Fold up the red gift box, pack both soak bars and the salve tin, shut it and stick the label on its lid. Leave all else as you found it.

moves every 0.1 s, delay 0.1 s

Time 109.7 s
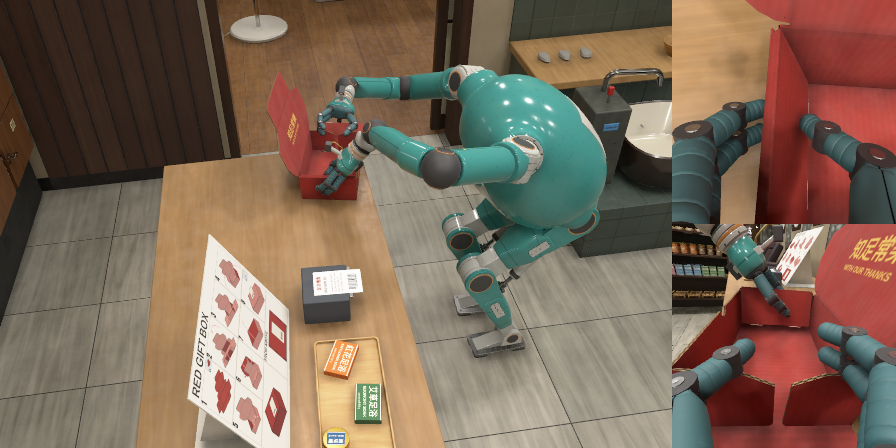C540 R485777691482507402403486517054t500466645i512536646m488538647e550802791 L476790636436577507510499600025t500522645i512479647m488479646e547729568

hold
hold
L498501501
hold
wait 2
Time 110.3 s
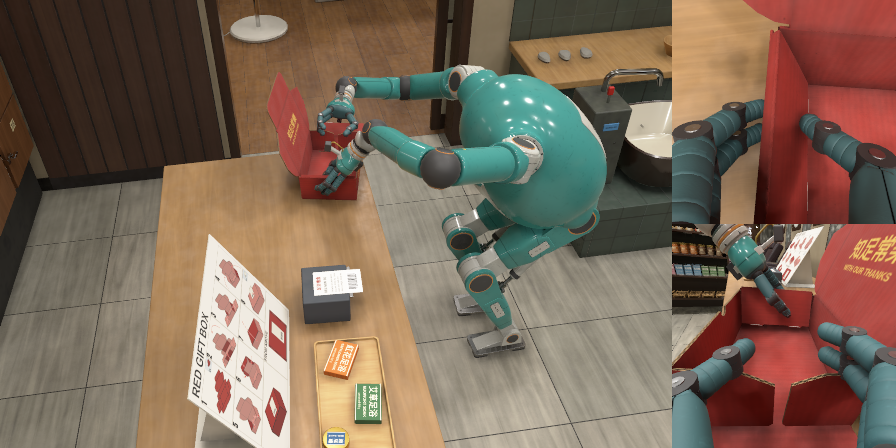C540 R485777691482507402403486517054t500466645i512536646m488538647e550802791 L476790636436577507510499600025t500522645i512479647m488479647e547729568

L495501501500500505500
L491501501501500509500
L492504501501500509500
L494506501501500506500
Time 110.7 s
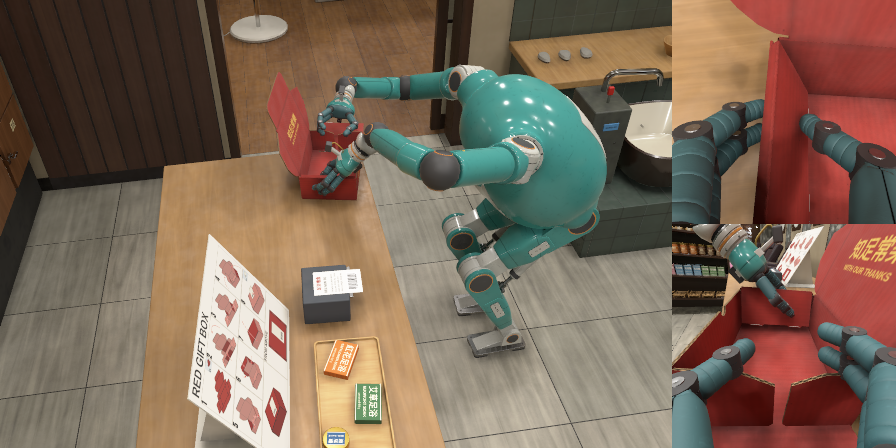C540 R485777691482507402403486517054t500466645i512536646m488538647e550802791 L473790636430571507510500600025t500522645i512479647m488479647e547730567

L496508501
L498509501
L500507500
hold
